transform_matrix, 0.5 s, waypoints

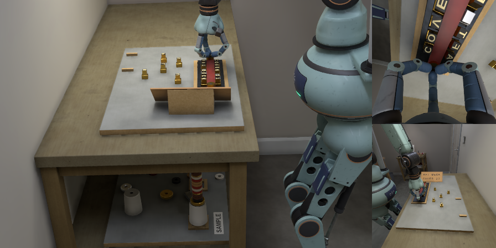R 373 -113 51, 1 -1 -100, 98 -20 1, 8, tips 0 -14 131, 8 7 129, -11 4 130. Base. Camera 390 1538 722, 4 -87 -49, -100 -2 -4
matrix: 0.201 0.980 0.010 0.373 0.980 -0.201 -0.005 -0.113 -0.003 0.011 -1.000 0.051; gripper: 0.008; thumb: 0.000 -0.014 0.131; index: 0.008 0.007 0.129; middle: -0.011 0.004 0.130
base: 0.000 0.000 0.000

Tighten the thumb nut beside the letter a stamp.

matrix: 0.728 0.685 0.011 0.372 0.685 -0.728 -0.007 -0.112 0.003 0.013 -1.000 0.051; gripper: 0.001; thumb: 0.000 -0.009 0.133; index: 0.006 0.004 0.133; middle: -0.006 0.004 0.133
